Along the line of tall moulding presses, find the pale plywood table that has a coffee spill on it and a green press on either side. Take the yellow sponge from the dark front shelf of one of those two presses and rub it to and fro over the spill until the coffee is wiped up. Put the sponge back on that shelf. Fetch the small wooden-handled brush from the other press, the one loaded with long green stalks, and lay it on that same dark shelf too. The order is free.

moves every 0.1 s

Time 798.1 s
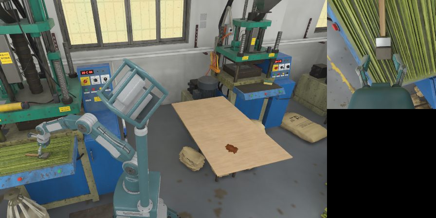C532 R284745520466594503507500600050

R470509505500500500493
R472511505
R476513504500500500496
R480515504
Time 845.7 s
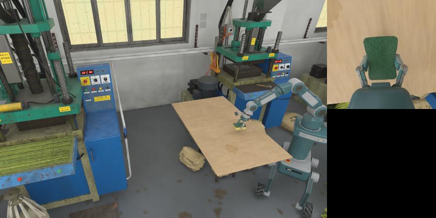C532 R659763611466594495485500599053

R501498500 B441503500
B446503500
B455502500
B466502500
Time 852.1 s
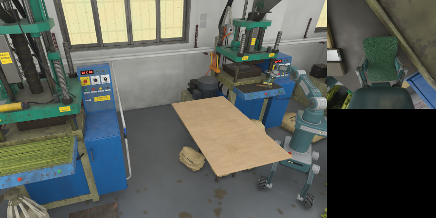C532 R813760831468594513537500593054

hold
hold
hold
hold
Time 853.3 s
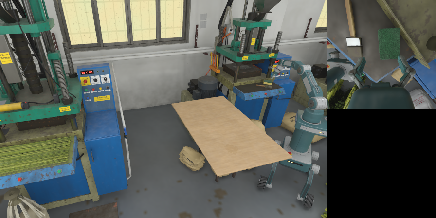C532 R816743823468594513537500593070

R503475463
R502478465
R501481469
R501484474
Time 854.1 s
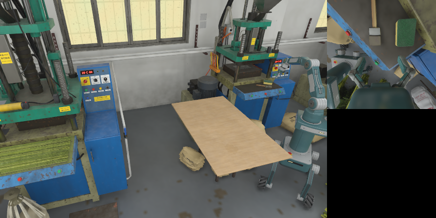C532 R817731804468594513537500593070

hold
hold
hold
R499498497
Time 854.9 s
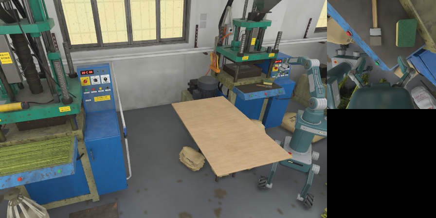C532 R817731804468594513537500593070

hold
hold
hold
hold
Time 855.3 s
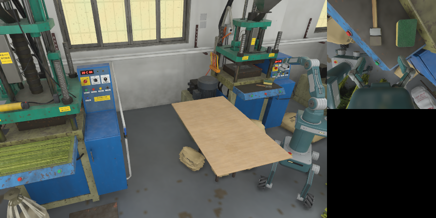C532 R817731804468594513537500593070

hold
hold
hold
hold
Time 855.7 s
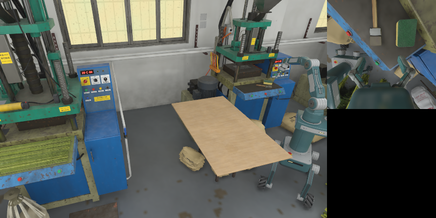C532 R817731804468594513537500593070

hold
hold
hold
hold
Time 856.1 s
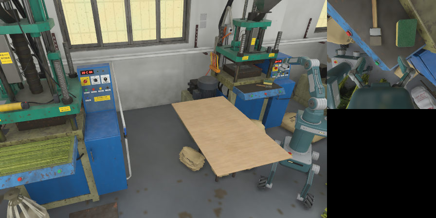C532 R817731804468594513537500593070

done
